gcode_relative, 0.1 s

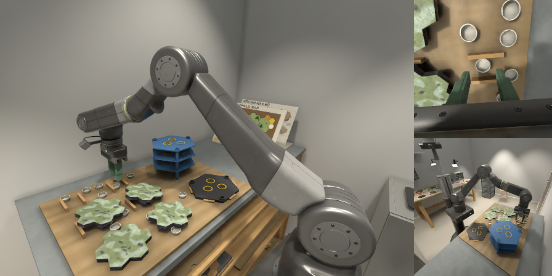R 707 206 68, 0 0 -100, 99 12 0, 40. Base. Camera -3 402 458, 70 -64 -32, -66 -75 5

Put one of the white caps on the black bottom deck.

G91 G1 X0.1 Y-0.3 Z-5.9
